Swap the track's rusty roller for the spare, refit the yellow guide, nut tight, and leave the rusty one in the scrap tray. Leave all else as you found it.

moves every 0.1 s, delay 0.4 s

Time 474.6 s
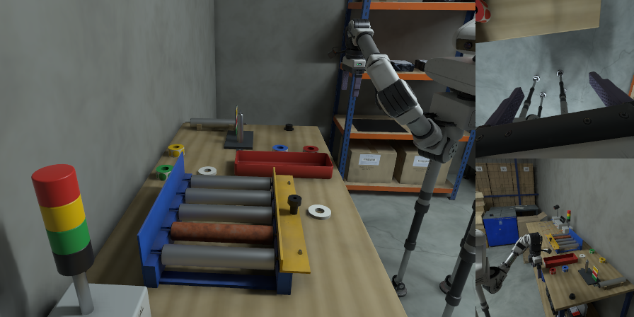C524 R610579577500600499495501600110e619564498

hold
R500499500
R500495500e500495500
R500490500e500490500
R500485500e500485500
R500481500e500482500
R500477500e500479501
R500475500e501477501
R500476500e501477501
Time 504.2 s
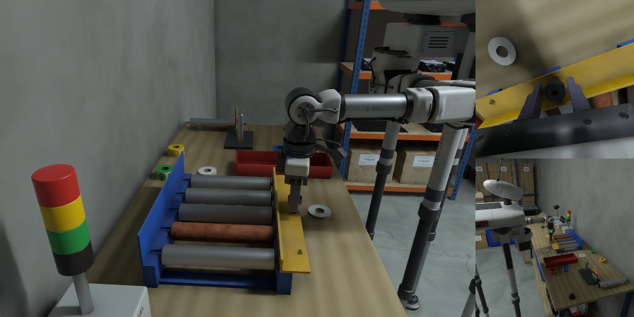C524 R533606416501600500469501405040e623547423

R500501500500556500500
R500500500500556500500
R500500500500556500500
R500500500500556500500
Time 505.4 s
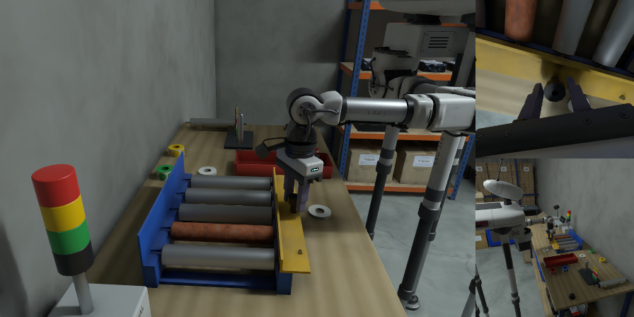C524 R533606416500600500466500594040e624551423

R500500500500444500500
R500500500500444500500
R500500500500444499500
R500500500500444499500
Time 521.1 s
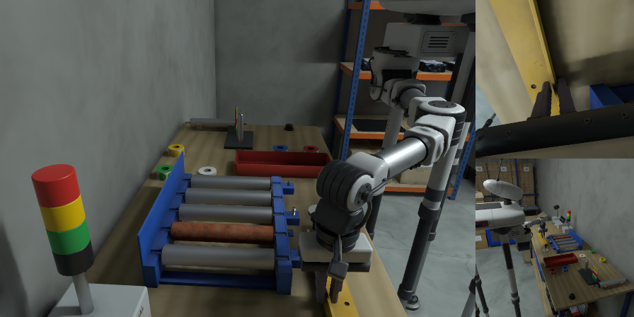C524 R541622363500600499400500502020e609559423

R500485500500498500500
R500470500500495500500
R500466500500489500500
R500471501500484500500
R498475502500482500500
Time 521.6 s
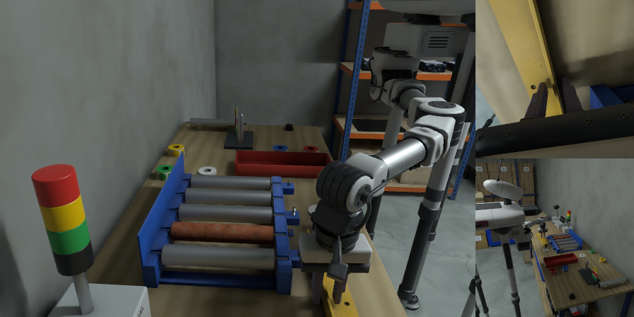C524 R540622363500600500400500502026e608559423

R496478504500481500500
R492485508501481499500
R488490512500482500537
R484496516500482500500
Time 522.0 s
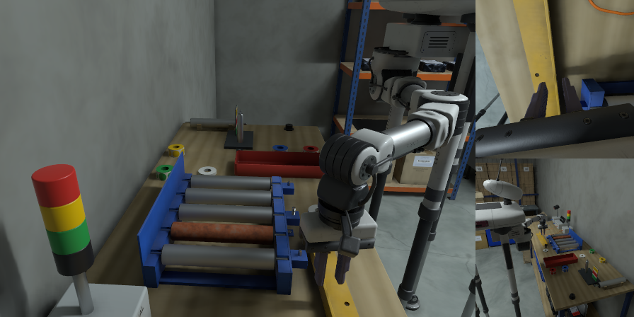C524 R540610363500600499401500486026e609553423

R482499518500481500500
R480501520500481500500e492503500
R480501520500482500500
R481501520501482500500
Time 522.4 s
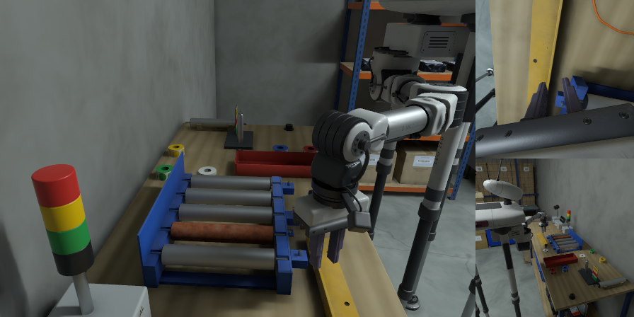C524 R537602366501600500408500460026e607549424

R481500519500481500500
R481500519500481500500
R480500520500482500500
R481500520500482500500
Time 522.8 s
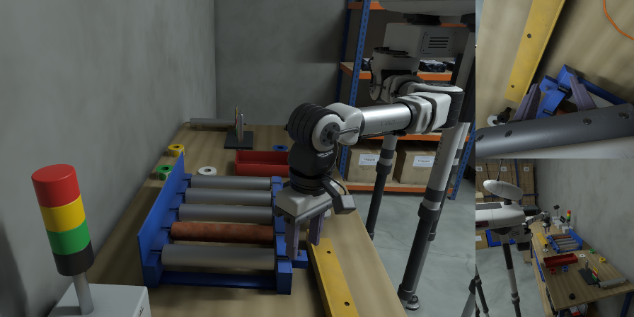C524 R529603375501600500423500436057e605550424

R481500520500481500500
R480501520500481500500
R480501519500482500500
R481500519500482500500
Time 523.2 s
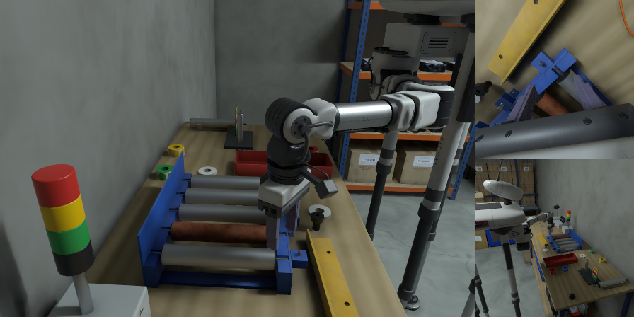C524 R521602383501600500444500417063e601549425

R482500519500482500500
R484500517500484500500
R487501513500488500500
R493501507500493501500
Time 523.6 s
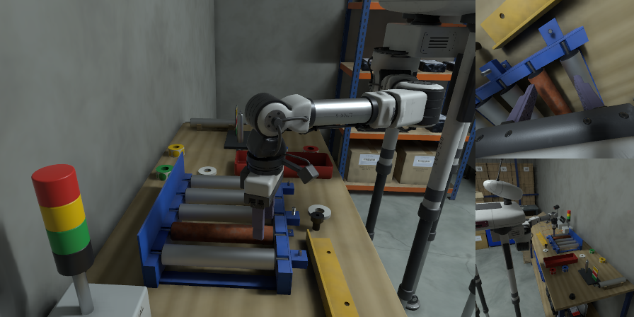C524 R512603392501600500469500405063e596549426

R498500502
hold
hold
R491507500
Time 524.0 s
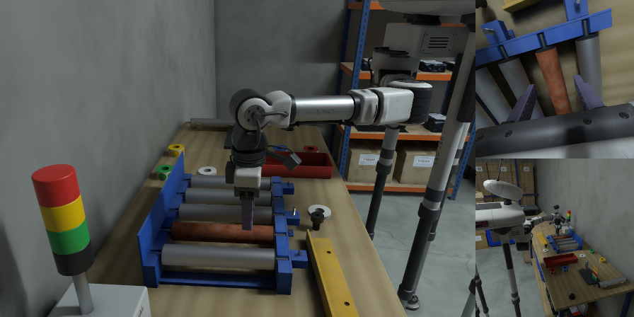C524 R506603399501600500491500400063e591549427

R481514500
R474521502
R474524502
R480523501
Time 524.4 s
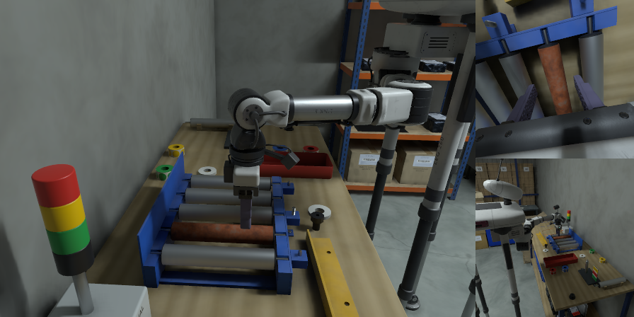C524 R505603399500600500494500400063e591549427

R489521500500500500484
R496514500
R499508500
R499503500
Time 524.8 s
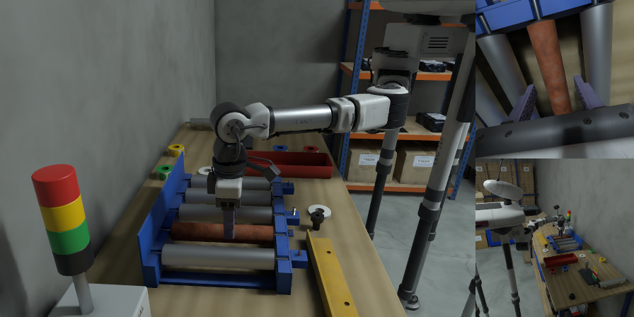C524 R497609400500600500494500400063e580553431

hold
R500500500
R500500500500500500460
R500500500500500500460
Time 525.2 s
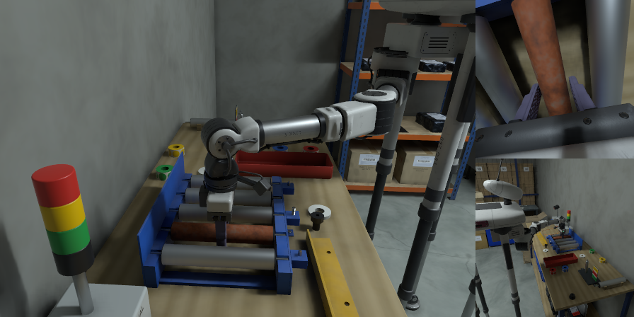C524 R492617400501600501494501400047e576556433

R500500500500500500490
R500500500500500500490
R500500500500500500490
hold
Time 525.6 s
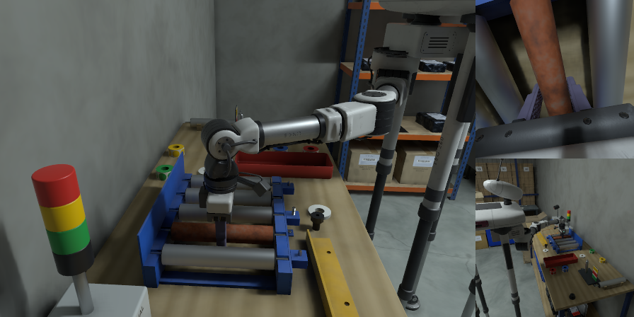C524 R492618400500600501494501400040e576557433

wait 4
R500497500
R500493500
R500487500
R501482500
R506473499
R512467502
R518468514
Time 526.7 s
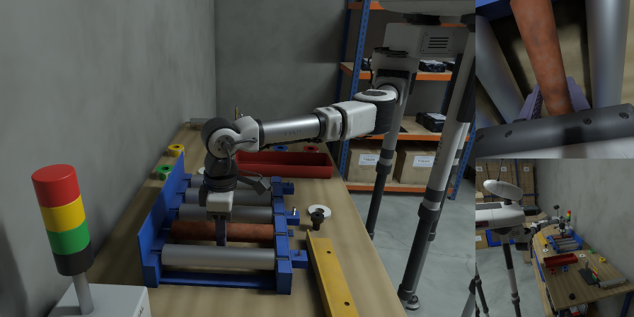C524 R492616400501600501494501400039e576556433

R521475529
R521486540
R520495546
R519499549e526501492
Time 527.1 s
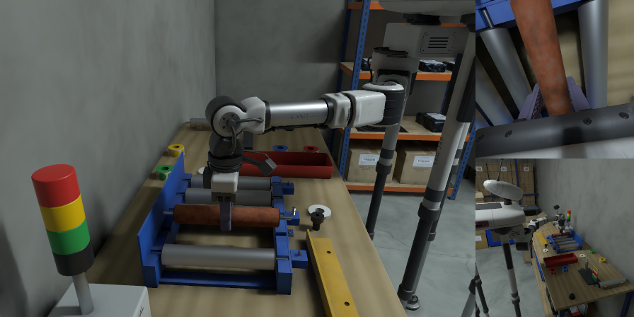C524 R496605401500600500494500400039e580551432

R519499549
R519499549
R519499549
R519499550
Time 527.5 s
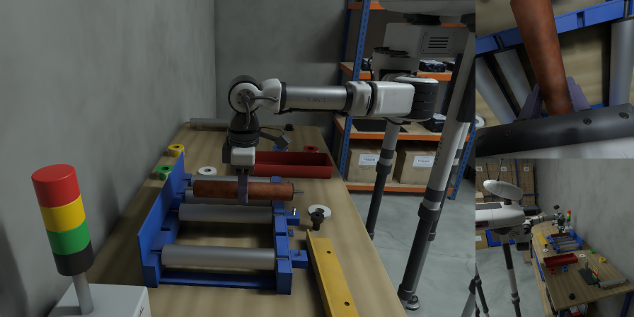C524 R505600418500600500494500400039e594546427

R519499549
R519499550
R519499550
R519499549
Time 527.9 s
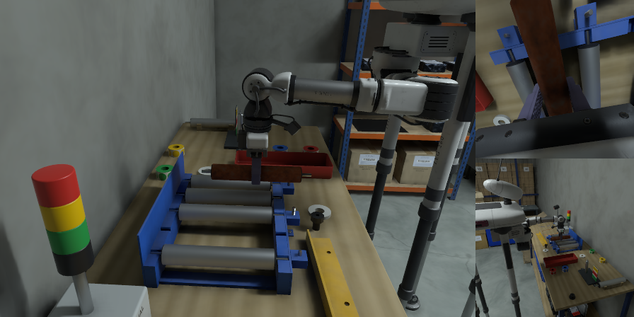C524 R513600439500600500494500400039e602546425

R519499549
R519499550
R519499550
R519499549
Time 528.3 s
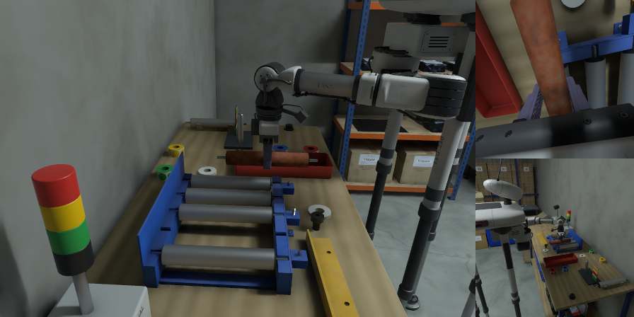C524 R522600460500600500494500400039e605544424

R518500548
R517506546e479502505
R516513542
R511520527
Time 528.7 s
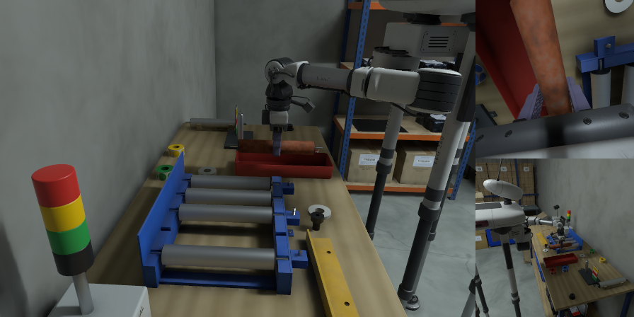C524 R530600481500600500494500400039e603542425

R504522511
R501515502
R500505500
hold
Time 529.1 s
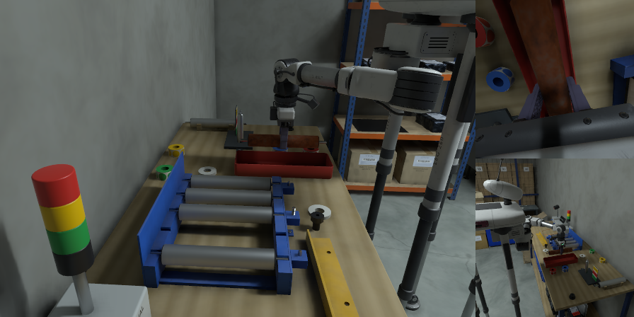C524 R537604499500600500494500400039e594542427

hold
R500512501
R500525502
R500529502
R500526501
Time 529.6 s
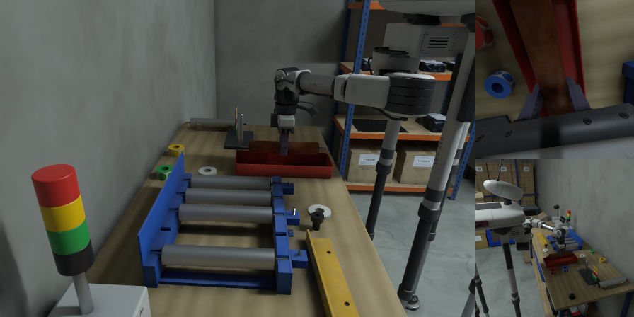C524 R538610500501600501494501400039e592544428

R500519500
R500512500500501500514
R500505500
R500501500500500500500
